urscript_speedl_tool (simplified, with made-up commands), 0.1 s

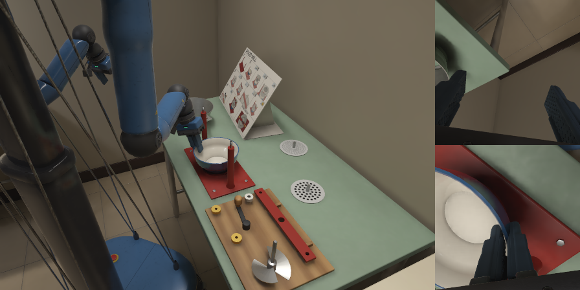R -85 657 895, 27 95 -13, -89 30 36, 8. L -435 480 1122, 16 92 35, -90 0 43, 94. Base. Camera 721, -1 58 81, 100 2 0

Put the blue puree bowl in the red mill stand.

right: speedl(in_tool([0.000, 0.003, 0.004, -0.04, 0.02, 0.00]), a=5)
right: rq_move(195)
left: speedl(in_tool([0.000, 0.000, 0.000, 0.00, 0.00, 0.00]), a=5)
left: rq_move(0)
set_base([0.000, 0.000, 0.00])
